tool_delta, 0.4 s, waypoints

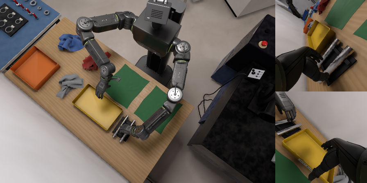R -219 1104 324, 0 100 0, -55 0 -84, 81, tips 13 -10 103, 18 89 104, 3 90 105, -11 90 102, -24 88 86. L -76 1208 76, -15 96 -23, 83 0 -55, 42, tips 12 -12 104, 18 -67 105, 3 -67 105, -10 -67 102, -23 -69 92. Base. Camera 2095, 0 96 28, 100 0 0

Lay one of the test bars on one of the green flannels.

R500500500500500500500 L513500543500500500501t500500500i500499500m500500500r500500500l500500500
